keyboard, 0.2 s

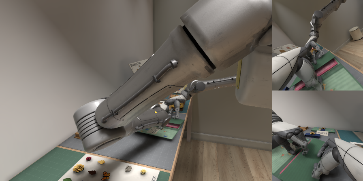R 168 413 899, -27 83 -49, -91 -5 41, 12, tips 16 31 122, 18 71 124, 7 47 80, -11 44 71. L 135 409 830, 17 93 33, -43 37 -82, 28, tips 15 -20 122, 16 -81 123, 7 -47 81, -11 -43 71. Camera 426, -1 27 96, 100 4 0

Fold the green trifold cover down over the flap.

R> z6 L> d1 w1 x1
